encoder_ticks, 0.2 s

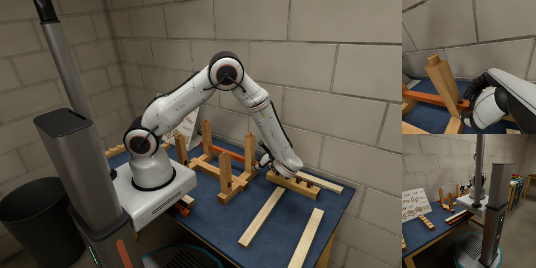R joints 49 49 106 -88 -71 107, 522 -177 94, -1 71 -71, 100 2 1, 34, tips 21 38 177, 34 94 178, 9 94 178, -14 57 93, -30 55 84. Torso joints 588. Base. Camera -316 -684 804, 61 64 -47, 68 -72 -10
2602,2607,3256,1045,1236,3263,34,21,38,177,34,94,178,9,94,178,-14,57,93,-30,55,84,588,0,0,2048

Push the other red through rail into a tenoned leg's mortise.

2603,2606,3255,1044,1234,3266,34,21,38,177,34,94,178,9,94,178,-14,57,94,-30,55,84,588,0,0,2048
